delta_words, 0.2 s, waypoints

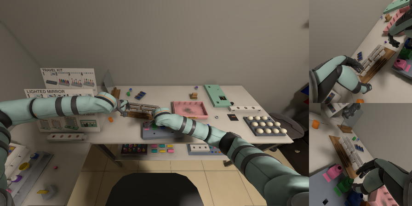R 4 548 364, 0 100 5, -21 -5 98, 24, tips 12 21 104, 20 58 106, 5 58 106. L -164 471 366, 0 100 1, -19 1 -98, 42, tips 13 -12 105, 20 -67 106, 6 -67 105. Base. Head 0 45. Camera 672, 0 74 68, 100 0 0

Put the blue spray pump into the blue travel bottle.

R right 27 up 25 near 1 tipnear 1 open 1t500500500i500500500m500500500 L left 34 up 11 near 1 cw 3 close 3t500499500i500501500m500502500 B500500500
